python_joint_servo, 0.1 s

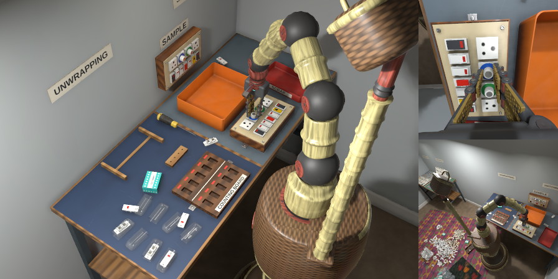R joints 61 14 40 91 -1 34 50, 283 -481 78, 0 0 -100, 94 -34 0, 23. Torso joints 253. Base. Camera 138 915 1474, 16 -64 -75, -97 -24 0
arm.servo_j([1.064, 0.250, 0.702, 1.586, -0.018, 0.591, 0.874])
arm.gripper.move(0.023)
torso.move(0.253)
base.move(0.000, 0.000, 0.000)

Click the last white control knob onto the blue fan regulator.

arm.servo_j([1.065, 0.247, 0.702, 1.589, -0.015, 0.591, 0.870])
arm.gripper.move(0.063)
